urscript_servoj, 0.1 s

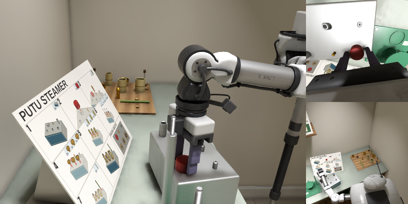R joints -95 95 83 78 87 97 161, 582 493 125, 1 1 -100, -56 83 0, 50. Torso joints 604. Camera 585 1030 473, 13 -92 -37, -99 -16 6
servoj([-1.6518, 1.6519, 1.4506, 1.3690, 1.5221, 1.6936, 2.8181])
rq_move(139)
set_torso([0.604])

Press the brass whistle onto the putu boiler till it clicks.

servoj([-1.6390, 1.6780, 1.4244, 1.3619, 1.5013, 1.7289, 2.8024])
rq_move(174)
set_torso([0.605])
